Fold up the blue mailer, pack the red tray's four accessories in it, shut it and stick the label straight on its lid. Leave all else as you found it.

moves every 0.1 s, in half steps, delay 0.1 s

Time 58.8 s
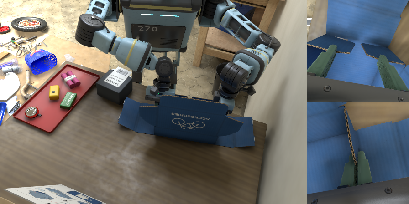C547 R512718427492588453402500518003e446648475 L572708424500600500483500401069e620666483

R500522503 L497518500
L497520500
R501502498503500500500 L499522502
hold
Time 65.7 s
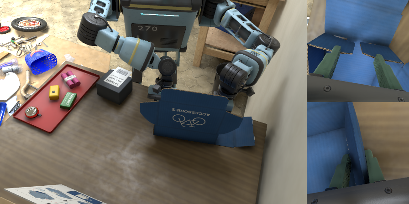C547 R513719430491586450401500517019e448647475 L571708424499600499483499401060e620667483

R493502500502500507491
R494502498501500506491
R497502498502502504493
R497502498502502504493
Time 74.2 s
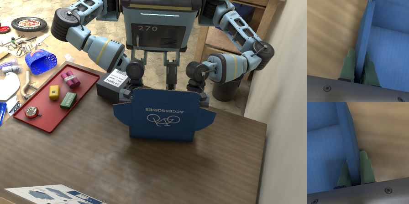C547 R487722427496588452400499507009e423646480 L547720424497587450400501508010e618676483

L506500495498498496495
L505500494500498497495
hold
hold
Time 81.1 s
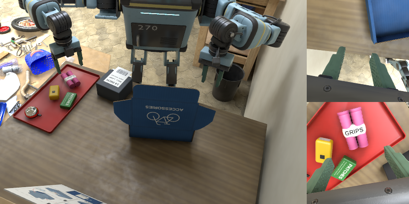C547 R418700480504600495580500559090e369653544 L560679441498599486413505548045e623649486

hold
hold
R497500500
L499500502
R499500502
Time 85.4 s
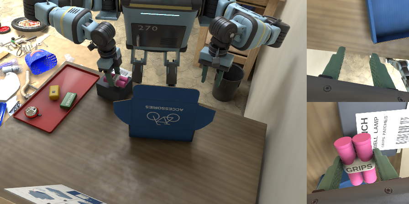C547 R477698457516599495530500595053e399639495 L560679441498599486413505548045e623648486

R608502451498486499500
R609500450498488499500e604498443
R609500450498488499500e608500451
R607500448498488499500e609506460
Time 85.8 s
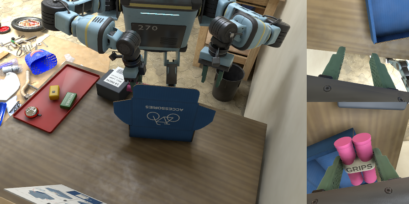C547 R498698448516599496521500598053e422639481 L560679441498599486413505548045e623648486

R607500448500488500500e614512466
R604502449500490500500e618512477
R595516454498490499500
R579534462498492499500
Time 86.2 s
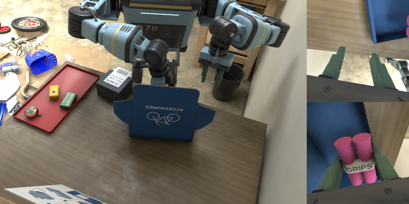C547 R524699436517599499511499599053e448642476 L560679441498599486413505548045e623648486

R544560476498496499500
R511578488
R496584495
R496576499
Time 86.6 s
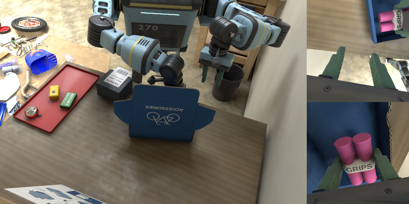C547 R530712433517598499509500600053e456652475 L560679441498599486413505548045e623648486

R500558500
R500538500
R498518499
hold
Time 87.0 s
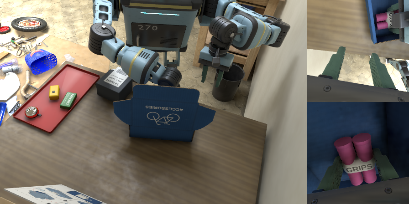C547 R530723433517598498510500600053e456656474 L560679441498599486413505548045e623648486

hold
hold
R501500498
hold
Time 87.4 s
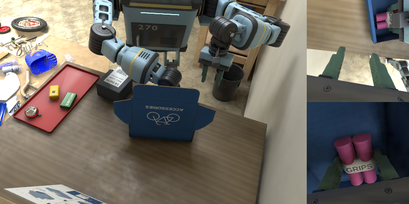C547 R530723433517598498510500600053e456656475 L560679441498599486413505548045e623648486

hold
hold
R497500500500500500511
hold
hold
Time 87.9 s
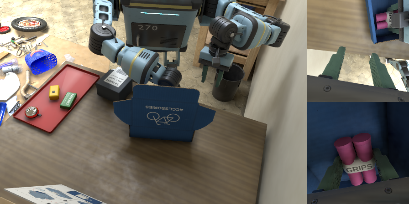C547 R530723433517598498510500600064e456656474 L560679441498599486413505548045e623648486

hold
hold
R500484500
R498460499
R498428499
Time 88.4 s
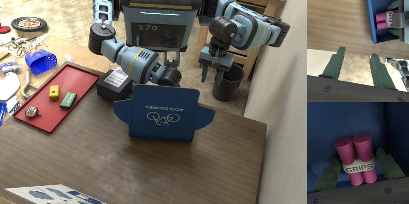C547 R530720433517598498510500600064e456654475 L560679441498599486413505548045e623648486

R497404500
R474410508
R437436517500498503500
R409464521
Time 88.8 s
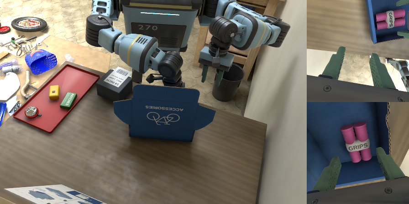C547 R523701435517599498509501600064e448644475 L560679441498599486413505548045e624648486

R392486526502498504500
R387498527501498506500e396486521
R387500527e398486528
R387498530502498504500
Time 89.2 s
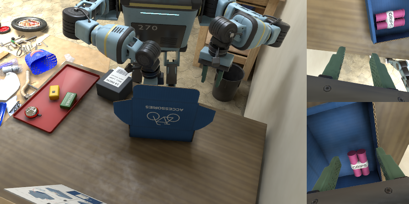C547 R499698440514599498508501600064e425641480 L560679441498599486413505548045e624648486

R385498528502498504500
R387500527501498506500
R387500527501498506506
R388500528502498507500e420502555
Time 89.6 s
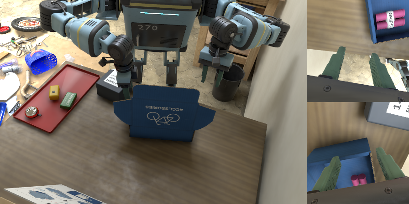C547 R474698447511599498506501600070e404641491 L560679441498599486413505548045e624648486

R388500528502498507509e428498558
R387502527501498508500
R387504527500496510509
R389504526502496511500
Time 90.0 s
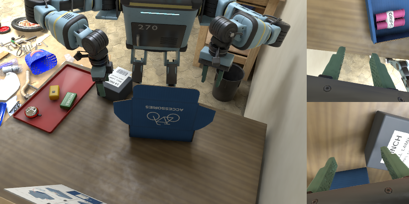C547 R449698453505600499504501600088e388643505 L560679441498599486413505548045e624648486

R389502526502496511509
R389502526502496511500
R392504526500496510506e459510567
R402504523500496510500
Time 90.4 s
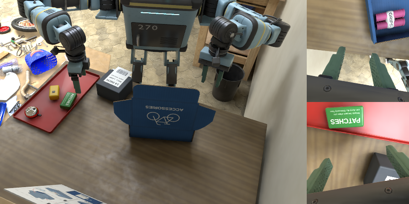C547 R427699458498600499501501600102e377646520 L560679441498599486413505548045e624648486

R416502521501498508503
R432502516502498507500
R449502511501498506500
R470502507
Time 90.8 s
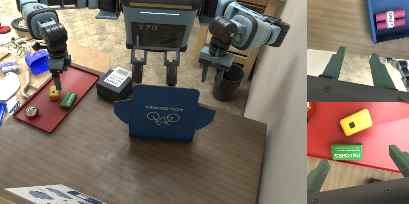C547 R410700463493600500499500600106e373649529 L560679441498599486413505548045e624648486

R489500502
hold
hold
hold
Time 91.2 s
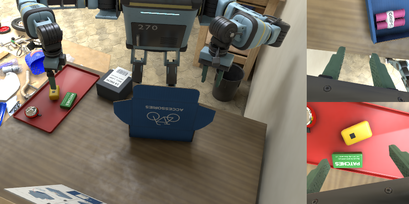C547 R407700463492600500499500600106e372649530 L560679441498599486413505548045e624648486

hold
R489520502500494507493
R479540501499486514500
R473558502498480519492
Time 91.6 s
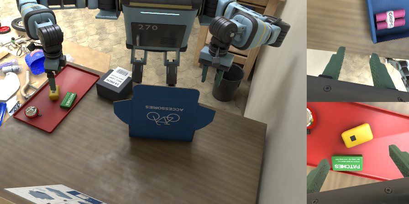C547 R405704463487599499494500600106e372650530 L560679441498599486413505548045e624648486

R470568503497478520500
R480566503499486514500
R492556501500494507500e500508497
R497546500499498502492e502504494
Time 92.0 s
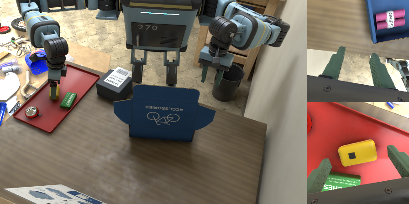C547 R400719464476597496483500599093e372653530 L560679441498599486413505548045e624648486

R500534500
R500518500500500500494
hold
hold
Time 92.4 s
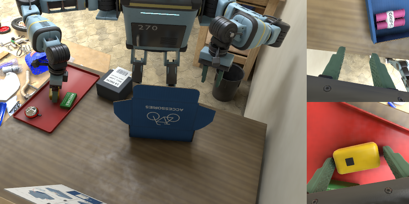C547 R400723464476597496483500599087e372654529 L560679441498599486413505548045e623648486

R500500500500500500492
hold
R500500500500500500492
hold
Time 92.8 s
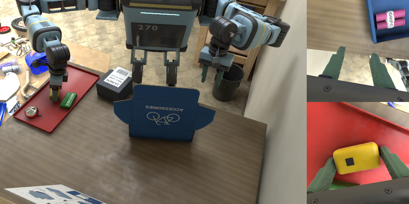C547 R400723464476597496483500599071e372654529 L560679441498599486413505548045e623648486

R500500500500500500492
hold
hold
hold
R500474500
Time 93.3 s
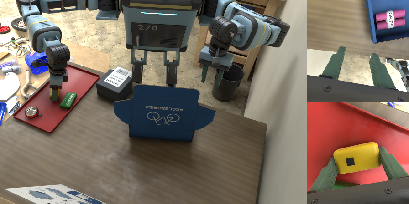C547 R400722464476597496483500599070e372654529 L560679441498599486413505548045e623648486

R500444500
R506416499500498500500
R516400495500494500500
R545412484500482500500
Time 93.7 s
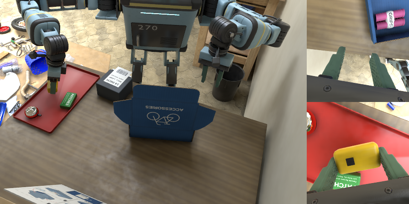C547 R403703463477597494479501598070e372651530 L560679441498599486413505548045e623648486

R576438473500470500500e525462451
R597468466502460501500
R606490463500456500500
R609502462500456500500
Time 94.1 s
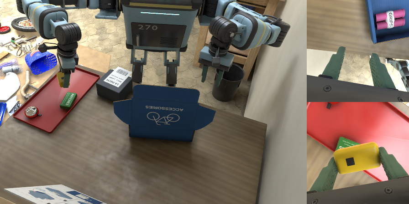C547 R422697456478597489454500589070e379644517 L560679441498599486413505548045e624648486

R609502462500456500500e552480429
R609502462500454500500e558480431
R609500462498454499500e558486436
R609500462500458497500e566490437
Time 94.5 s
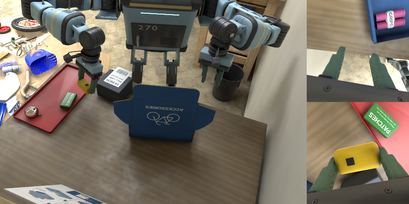C547 R449698447484597481424500565070e392640501 L560679441498599486413505548045e623648486

R609500462501460498500
R609500462500464500500
R609500462498468499500
R609500462498474499500
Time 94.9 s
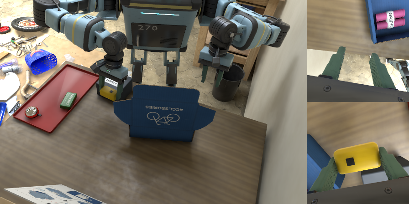C547 R470698439489597478411500545070e409639488 L560679441498599486413505548045e623648486

R609500462500478500500e595496454
R609500462500480500500
R609500462498480499500
R607500461498480499500
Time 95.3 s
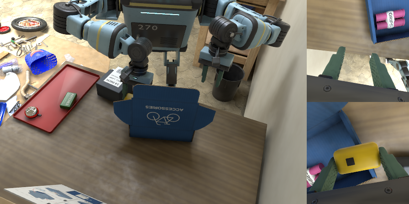C547 R495698431493597477404500530070e430640479 L560679441498599486413505548045e623648486

R607498461497482500500
R607500461497482500500
R607502461498482499500
R592518465498484499500
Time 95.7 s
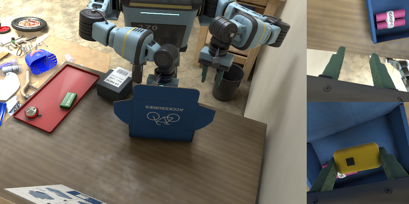C547 R519698422496597476401500516070e455643476 L560679441498599486413505548045e623648486

R570538471497486500500
R537560478
R511578486500498500500
R497580490
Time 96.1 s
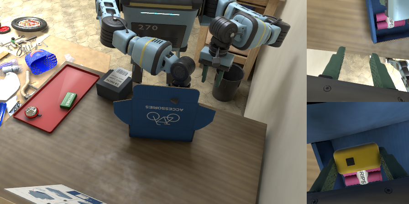C547 R529713417498597476400500509070e468652476 L560679441498599486413505548045e623648486

R496572495
R498554496
R498536499
R500518500
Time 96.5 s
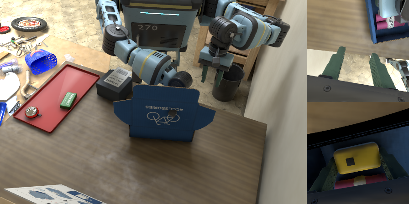C547 R528723416497597476400500509070e469659476 L560679441498599486413505548045e623648486

R500506500
hold
hold
R500500500
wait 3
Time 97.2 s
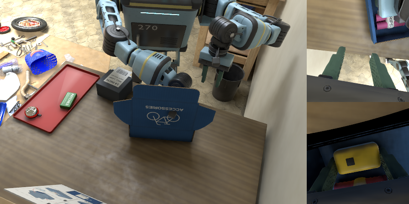C547 R528723416498597476400500509070e469659476 L560679441498599486413505548045e624648486

R500500500500500500511
hold
hold
hold
R500490500
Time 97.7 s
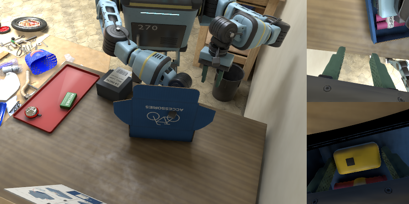C547 R528723416498597476400500509081e469659476 L560679441498599486413505548045e624648486

R499468504
R501438508
R502408511
R484402518
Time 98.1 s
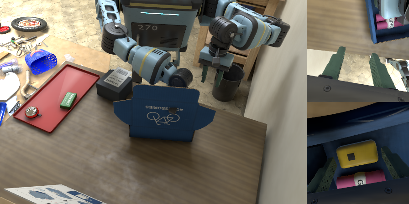C547 R529713418498597476400500509081e467652476 L560679441498599486413505548045e623648486

R448426528503502500500
R415458533
R395482536506502499500
R387494540506504499500
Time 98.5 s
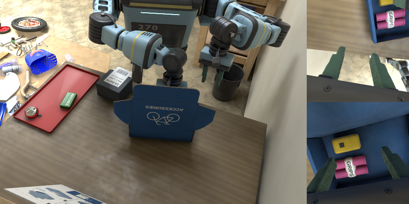C547 R516699424498597476401500510081e447644476 L560679441498599486413505548045e624648486

R386498541506504499500
R386500541506502499500
R386500541507502500500
R387500540507504500500e394494543
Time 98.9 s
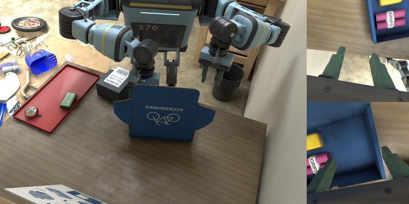C547 R491698433498598480401501512081e421643481 L560679441498599486413505548045e624648486

R387500540508504499500
R386502541508504499500
R386504541510506500500
R387504542511506498500
